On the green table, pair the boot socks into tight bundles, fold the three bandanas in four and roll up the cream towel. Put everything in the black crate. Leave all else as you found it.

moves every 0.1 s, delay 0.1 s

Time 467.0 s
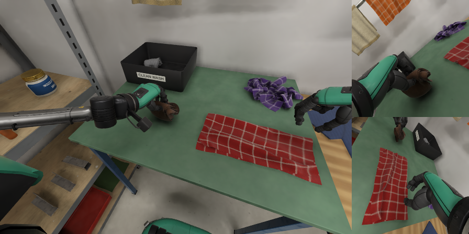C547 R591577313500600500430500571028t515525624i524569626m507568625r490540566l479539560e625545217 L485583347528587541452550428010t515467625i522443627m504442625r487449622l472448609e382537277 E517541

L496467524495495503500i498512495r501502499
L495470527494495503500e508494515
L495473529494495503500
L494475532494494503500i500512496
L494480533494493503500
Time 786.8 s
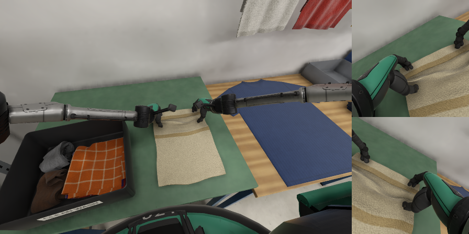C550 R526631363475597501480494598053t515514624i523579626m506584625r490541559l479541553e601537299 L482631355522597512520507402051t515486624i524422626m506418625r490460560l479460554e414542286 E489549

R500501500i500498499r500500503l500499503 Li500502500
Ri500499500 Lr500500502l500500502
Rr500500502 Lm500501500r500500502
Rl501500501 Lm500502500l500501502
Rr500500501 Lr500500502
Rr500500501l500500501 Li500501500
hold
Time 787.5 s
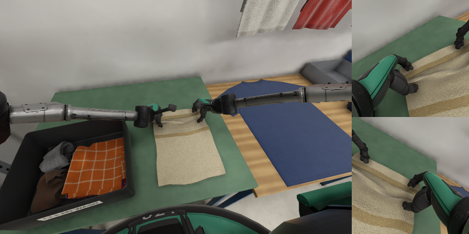C550 R526631363475597501480494598051t515514624i523577626m507584625r490541564l479540557e601537299 L482631356522597512520507402049t515485624i524424626m506419625r491459564l478461558e414542286 E489549

R500500500l500500501 Lt500499500
R500498500m500498501r500500501 L500499500i500499500l501500501
R500496500i500502500m500497501r500500502l500500501 L500497500i500498500r500501501
R500495500m500497500l500500501 L500494500t499500500i500497500r499500502l500500502
R500493500i500502500m500497500 L500492500t500501500m500501500
R500491500 L500491500r500500501l500500501
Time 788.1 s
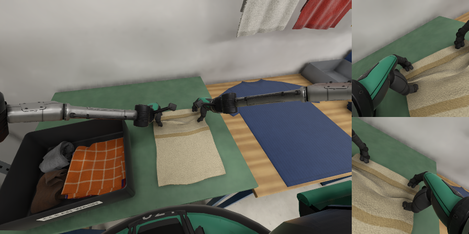C550 R526629363476597501480494598051t515514624i523579626m507581625r490540566l478539559e601536299 L482629355522597512520507402048t515485624i524422626m506420625r490460566l479461559e414542286 E489549

R500491500m500499500 L500492500
R500495500 L500494500
hold
hold
hold
hold
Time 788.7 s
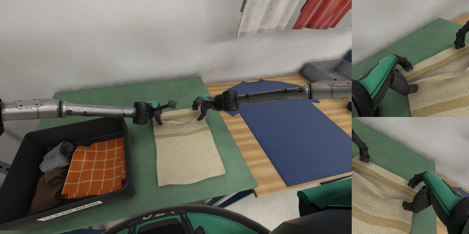C550 R526627363476597500480494598050t515514624i523579626m507579625r490541566l478540559e602535298 L482627355522597512520507402049t515486624i524422626m506421625r490460566l479461560e413540286 E489549

hold
L501500499
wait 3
R499499502t500505500i500495500m500494500 L500499502499500500500t500495500i500505500m500505500
R499498504t500510500m500490500 L499499504498500500500m500510500
R499498506499500499500t500504500i500495500m500495500 L499498507498500500500t500495500i500506500m500505500
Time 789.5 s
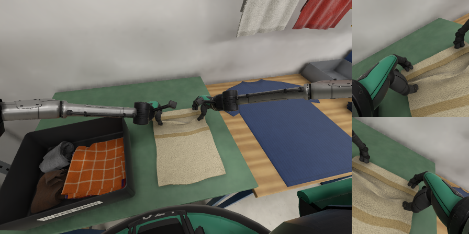C550 R526627363476597500480494598048t515515624i523578626m507578625r490541566l478540559e602534298 L482627355522597511520507402048t515485624i524422626m506422625r490460566l479461560e413540286 E489549

R499498508498501498500t500503500i500495500m500495500 L498497508498500500500t500496500i500506500m500505500
R498497510498500498500t500503500i500495500e493498506 L498497509497500501500t500496500i500504500
R497496511498500498500t500503500e494499505 L497497510497500501500t500496500
R498497511498500498500t500499500i500499500e493500506 L497497511497500501500t500498500i500502500e508494504
R497496511498500498500t500504499i500497499m500496499r500500499e492498506 L498496511497500501500t500494499i500505499m500503499r500500498l500500498e508493504
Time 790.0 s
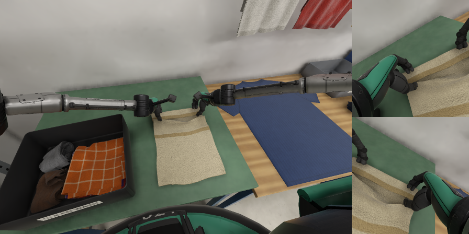C550 R525625367478598498480498598032t515523624i523570626m506570625r490541566l478540559e599533301 L482626359521598507520502402032t515478624i524430626m506430625r490460566l479461560e415538287 E489549

R498497510498500498500t500501500i500499500m499500500r499500500e492498506 L498497510497500501500t500499500i500500499m500501500r499500500l501500500e508495504
R498498510498500498500t500503500i500498500m500499500e492499506 L498498509497500501500i500498500l501500500e507498503
R498497510498500498500t500506499i500497499m500498499r500500498l501500499 L498496509498500501500m500499501r500500501l500500501e505497502
R498497509t500500501i500501500m500501500r500500501l501500501 L498496509498500500500e505497502
R498498506499501499500r500500501 L498499506498500500500
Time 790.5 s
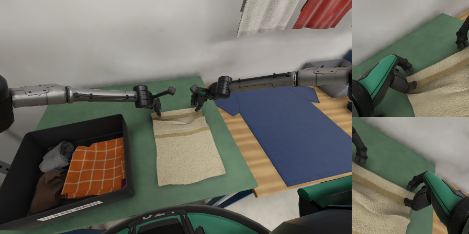C550 R524624372481598494480502598026t515526624i523567625m506567625r490540565l479540559e594532304 L480624364520598502520498402030t515476624i524431625m506431625r490460566l479461559e419536289 E489549

R499498504t500497501 L499499504
R500499502500500499500 L500499502
hold
hold
R500499500
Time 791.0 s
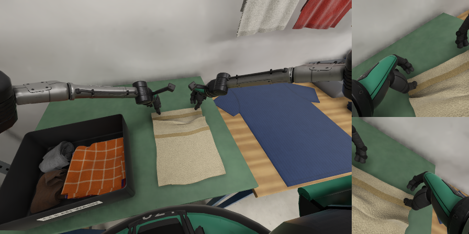C550 R524624374483598493480503598029t515525625i523569625m506569625r490540566l479539560e593532305 L480624366520598500520496402030t515476624i524430625m506431625r490460566l479461560e420536289 E489549

hold
R500502501 L499502500500499501500
R500506501 L498505500
R499509501 L499509500
R500510501499500500500 L499510500500500501500
R500510501 L500510500
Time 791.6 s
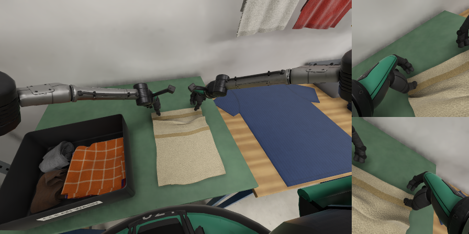C550 R523626375483598493480503598029t515525625i523569625m506569625r490540566l479539560e592533306 L479626366519598500521496402030t515476624i524430625m506431625r490460566l479461560e421537290 E489549

R500509500 L500509500
R500507499 L500507500
R500505500 L500505500
R500503500 L500503499
hold
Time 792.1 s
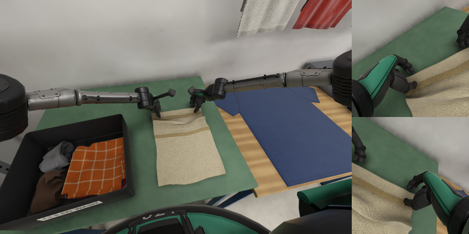C550 R523630375483598492480504598029t515525625i523569625m506569625r490540566l479539560e590535306 L479630367518598500521496402030t515476624i524430625m506431625r490460566l479461560e422540290 E489549

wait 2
Rt500506500i500495500m500496500 Lt500495500i500505500m500505500
hold
Rt500506500i500495500m500495500 L500500500t500495500i500505500m500506500
Rt500505500i500495500m500495500 Lt500495500i500505500m500506500
Rt500505500i500495500m500495500 Li500505500m500506500
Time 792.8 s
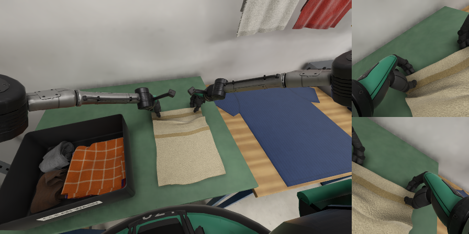C550 R523630375483598493480504598020t515530625i523565625m506565625r490540566l479539560e590535307 L479630366518598500521496402021t516472624i524435625m506436626r490460566l479461560e422540290 E489549

Rt500505500i500495500m500495500 Lt499496500i500506500m500506500
Rt500506500i500495500m500495500 Lt499495500i500506500m500506500
Rt500506500i500494500m500495500 Lt500494500i500506500m500506500
Rt500507499i500494500m500495500 Lt500494499i500506499m500507499
Rt500508499i500493500m500495500 Lt500494499i500506499m500507499
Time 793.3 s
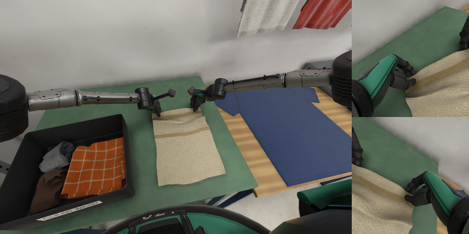C550 R523630375483598493480504598007t515535625i524558626m506557625r490540566l479539560e590535307 L479630366518598500521496402007t515466625i524443626m507444626r490460566l479461560e422540290 E489549

Rt500508499i500493499m500495499 Lt500493499i500506499m500507499
Rt500508499i500492498m500494499 Lt500498500i500505500
Rt500503499m500493499 Lt500498499i499505499m499503498
Ri499496499m500493499 Lt500494498i499502499m499505498
Rt500508498i498496499m500496498 Lt501488497i499503499m499507497r500500499l500500499
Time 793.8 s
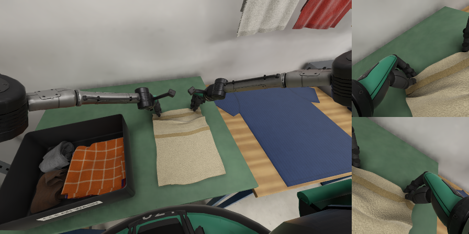C550 R523630375483598493480504598001t515537626i526552626m506554627r490540566l479539560e590535307 L479630367518598500521496402003t515467626i524450626m507449627r490460566l479461560e422540290 E489549

Rt500514496i497494498m499495497r500500498l500500498 Lt501483495i498504498m499509496r500500497l501500497
Rt501520494i497492497m499493496r500500497 Lt501481494i498506497m499510495
Rt501520493m499492495l500500497 Lr500500497l501499497
Rr500500497 Lr500500497l501499497
Rr500500497l501501498
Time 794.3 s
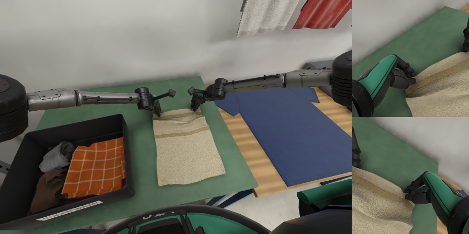C550 R523630375483598493480504598000t515537626i525551626m506553627r490540564l479540558e590535307 L479630366518598500521496402001t515466625i524450625m508449627r490460563l479461557e422540290 E489549

Ri497491497l501501498 Li498506498r500500497l500500498
Rr500500497l501501498 Lr500500497l500500498
Rl500500498 Ll500500498
Rr500501497l500500498 Lr500499497l500499498
Rr500501497l500500498
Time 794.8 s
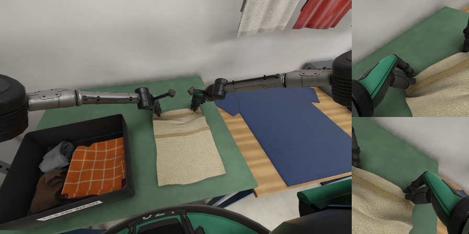C550 R523630375483598493480504598000t515538626i524551626m506553626r490540560l479541554e590535307 L479630366518598500521496402001t515466625i523450625m508449627r490460559l479460553e422540290 E489549

Rl500501498 Ll500499499
Rr500501498l500501498 Lr499499499l500499499
hold
Rr500501499 Lr499498499
Rr500501499
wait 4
R500499501 L501499501
R499497502 L501498502500500499500
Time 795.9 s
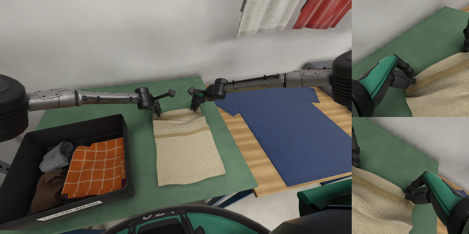C550 R523630375483598493480504598000t515538626i524551626m506553626r490543556l478542551e590535307 L479630366518598500521496402001t515466625i523450625m508449627r490457556l478458551e422540290 E489549

R499496505501499500500 L501496505
R498496507 L499496507
R498496508 L499496508
R498497509 L498497509
R498497510e495503502 L498498509
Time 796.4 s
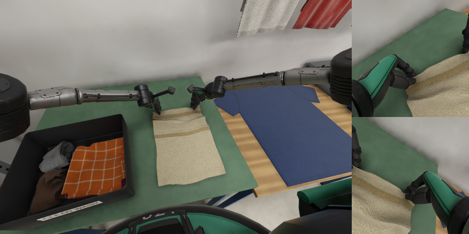C550 R523629377483598493479503598000t515538626i524551626m506553626r490543556l478542551e589535307 L479629369519598500521496402001t515466625i523450625m508449627r490457556l478458551e423540290 E489549

R498497509e496505502 L498498508
R499495505502500500500 L499495505502500500500
R500493500503500500500 L500492500503500501500
R501490497505500501500 L500489497505500501500
R501491494506500501500 L501490495506500501500
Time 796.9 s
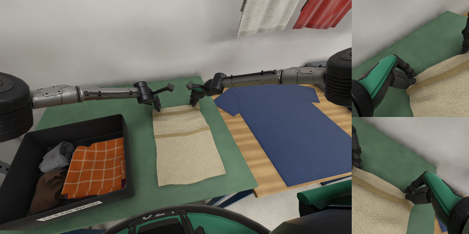C550 R522627380483598495479501598000t515538626i524551626m506553626r490543556l478542551e589535307 L479627372518598502521498402001t515466625i523450625m508449627r490457556l478458551e424540290 E489549

R501493492506500501500 L501492493507500501500
R501493492507500502500 L502493492507500502500
R502495492508500502500 L502495491507500502500
R502496490508500502500 L502495491508500502500
R502496491507500502500 L502496491507500501500
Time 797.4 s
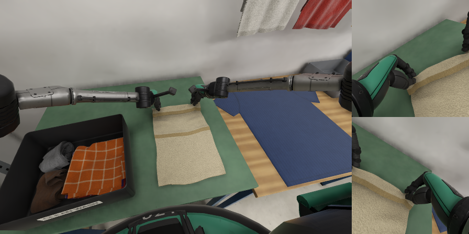C550 R523623378480598507479489597000t515538626i524551626m506553626r490543556l478542551e596538303 L479623369516598513520510403001t515466625i523450625m508449627r490457556l478458551e419538289 E489549

R502497492506500501500 L502497492506500501500
R501498493505500501500 L501499494505500501500
R501500495 L502500495
R500500498 L500500497502500500500
R500500499501500500500
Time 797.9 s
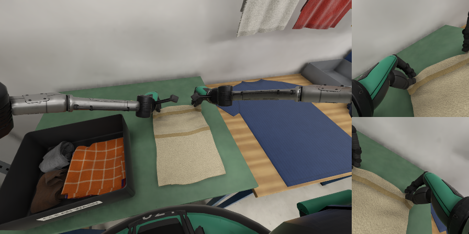C550 R523621374478596516480479596000t515538626i524551626m506553626r490543556l478542551e601541298 L480622366514596523520520404001t515465625i523450625m508449627r490457556l478458551e417539288 E489549

L500500500
R500500500500500500500
hold
hold
hold
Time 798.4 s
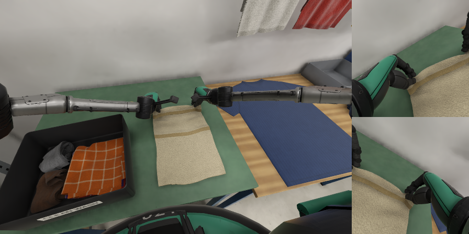C550 R523622374478596517480479596000t515538626i524551626m506553626r490543556l478542551e601541298 L480622366514596524520521404001t515465625i523450625m508449627r490457556l478458551e416539287 E489549

R500499498502500500500 L500499498501500500500
R501498496503500501500 L500498496503500501500
R502498494505500501500 L500498494505500502500
R502498493506500501500 L500498493506500502500
R502499492507500502500 L501499491507500502500e498502499
